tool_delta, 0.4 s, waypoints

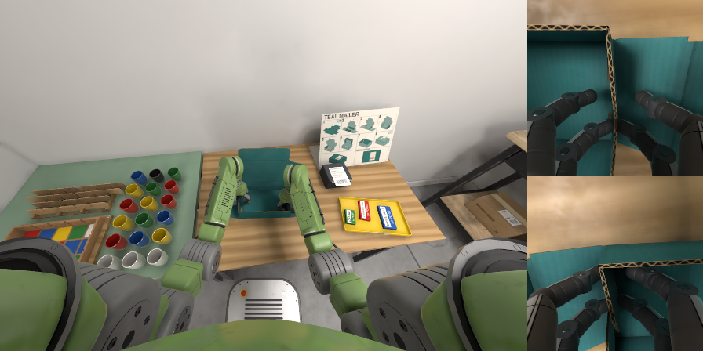R 115 766 368, 0 100 0, -100 0 0, 23, tips 19 -19 145, 18 20 147, -18 8 145, -18 -6 143. L -119 754 397, 0 100 1, -100 0 0, 41, tips 19 29 145, 18 -28 146, -18 -7 144, -18 7 144. Base. Head 0 54. Camera 798, 0 81 58, 100 0 0

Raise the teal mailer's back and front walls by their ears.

R501494504501501497501t500499500i500500499m500488496r500511495 L500500503500501500501t500500500i500500500m500511495r500490496 B500500500
